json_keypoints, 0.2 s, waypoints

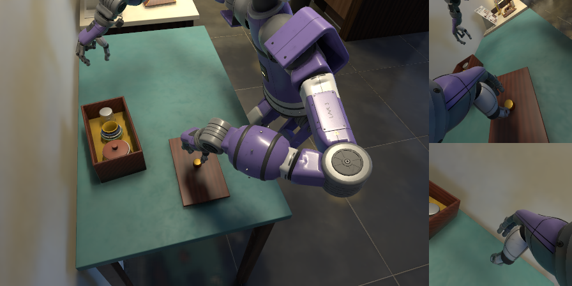R 568 -297 152, 0 0 -100, 100 0 0, 51, tips 15 13 124, 24 80 125, 6 80 125, -10 40 66. L 349 181 79, -1 1 -100, -26 96 1, 38, tips 15 -20 125, 24 -73 125, 6 -73 125, -10 -40 66. Base. Camera 536 707 820, -26 -57 -77, -93 37 4
{"right": {"points": [568.2, -296.3, 272.3, 532.2, -296.7, 152.4, 603.4, -296.8, 152.1], "thumb": [14.7, 13.4, 124.3], "index": [24.0, 79.6, 125.2], "middle": [6.5, 79.5, 125.2], "ring": [-10.0, 40.2, 66.0]}, "left": {"points": [349.5, 180.6, 198.8, 341.1, 209.1, 79.1, 356.2, 153.6, 78.6], "thumb": [15.2, -20.4, 124.6], "index": [23.7, -73.3, 125.2], "middle": [6.4, -72.7, 124.8], "ring": [-10.0, -40.3, 66.3]}, "base": [0.0, 0.0, 0.000]}

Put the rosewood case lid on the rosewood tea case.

{"right": {"points": [568.3, -296.3, 272.2, 532.5, -296.7, 152.3, 603.4, -296.8, 152.1], "thumb": [14.8, 13.3, 124.3], "index": [24.0, 79.0, 125.2], "middle": [6.4, 79.1, 125.1], "ring": [-10.0, 40.2, 65.3]}, "left": {"points": [349.1, 181.5, 194.8, 340.6, 210.0, 75.1, 355.8, 154.5, 74.6], "thumb": [15.3, -20.3, 124.6], "index": [24.2, -73.0, 125.7], "middle": [6.3, -73.3, 124.4], "ring": [-9.8, -40.3, 66.8]}, "base": [-0.2, 0.2, 0.000]}
